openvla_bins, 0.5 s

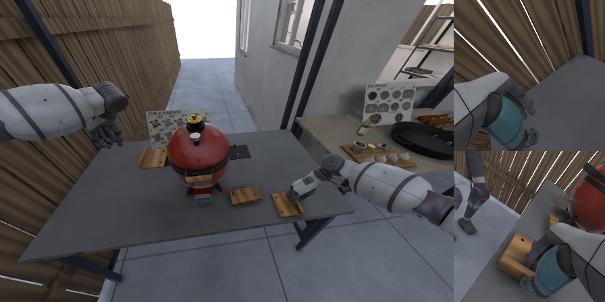R 353 249 768, -1 74 67, -99 8 -10, 11, tips 21 41 154, 33 73 155, 9 73 155. L -530 -36 709, 3 75 67, 100 -6 2, 26, tips 22 -35 153, 33 -81 154, 9 -82 154. Base. Head 12 41. Camera 728, 0 -75 -66

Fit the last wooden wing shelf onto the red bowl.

128 128 128 128 128 128 0 132 153 116 126 117 123 127 118 122 126 128 128 128 128 128 56 128 128 128 128 128 128 128 128 128 128 128 128 128 128
